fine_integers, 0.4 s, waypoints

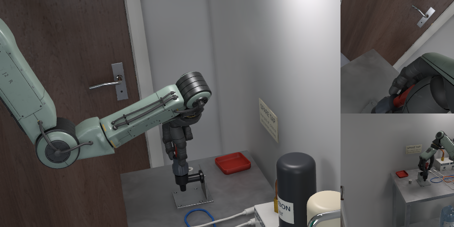R 482 172 139, -1 1 -100, -27 96 1, 29, tips 21 31 149, 32 78 150, 8 81 150, -14 51 67. Camera 467 -1144 821, 1 92 -39, 99 -6 -12
48160,17155,13867,4267,-31046,-97,2917,2081,3132,14871,3171,7845,15024,769,8072,15031,-1394,5148,6686

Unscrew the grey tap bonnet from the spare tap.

48262,17211,13851,-885,-31385,-121,4161,1960,2497,14875,3085,8630,15036,778,8597,15032,-1394,4898,7236
